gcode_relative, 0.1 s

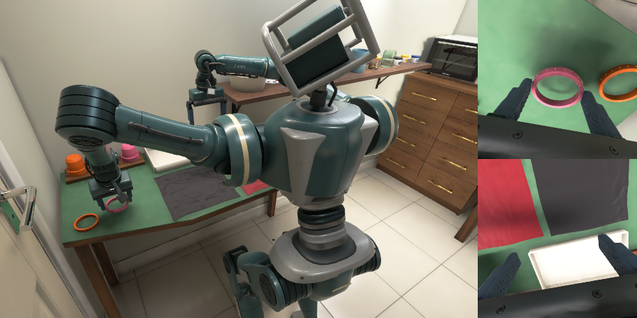R 372 187 965, 0 0 -100, -13 99 0, 110. L 263 534 781, 30 5 -95, -14 99 1, 70. Base. Camera -468 414 1374, 77 -32 -55, -37 -93 2

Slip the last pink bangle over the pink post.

T2 G91 G1 X11.5 Y-2.5 Z6.3 A0.0 B0.0 C0.0 S66.7
